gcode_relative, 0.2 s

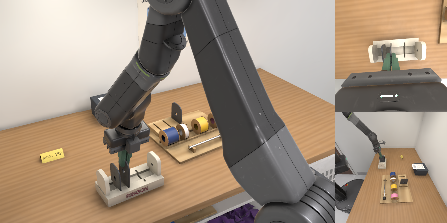R 535 -206 107, 22 -12 -97, -52 -86 -1, 3. Camera 60 507 737, 38 -79 -49, -90 -44 1

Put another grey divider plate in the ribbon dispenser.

G91 G1 X2.6 Y-1.3 Z-7.3 A1.2 B2.2 C0.0 S0.0
